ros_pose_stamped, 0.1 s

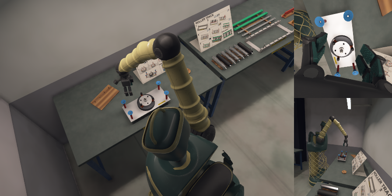R 667 -199 1142, 1 -1 -100, 75 -66 1, 80. Base. Camera -115 219 2289, 45 -33 -83, -70 -71 -11
pose: {position: {x: 0.6673, y: -0.1989, z: 1.1423}, orientation: {x: 0.912, y: 0.411, z: 0.001, w: 0.005}}
gripper: {position: 0.0803}
base: {forward: 0.0000, left: 0.0000, turn_left: 0.000}

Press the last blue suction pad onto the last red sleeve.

finished: true
